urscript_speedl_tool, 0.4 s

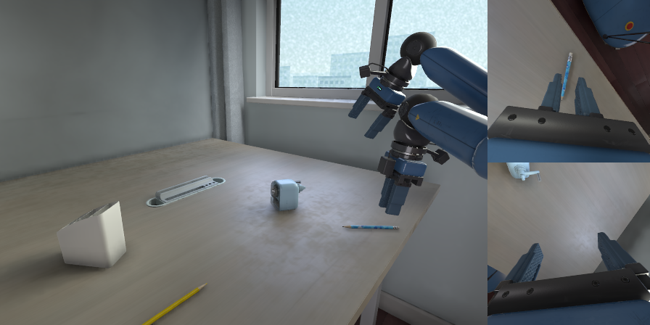R 344 129 791, -36 87 35, -15 -42 89, 94. L 341 292 585, -14 99 1, -7 0 -100, 26. Camera 355, 0 29 96, 100 1 0

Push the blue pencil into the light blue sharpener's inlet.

speedl(in_tool([0.000, 0.000, 0.000, 0.00, 0.00, 0.00]), a=5) # right
rq_move(0) # right
speedl(in_tool([0.008, -0.003, 0.053, 0.00, 0.00, 0.00]), a=5) # left
rq_move(196) # left
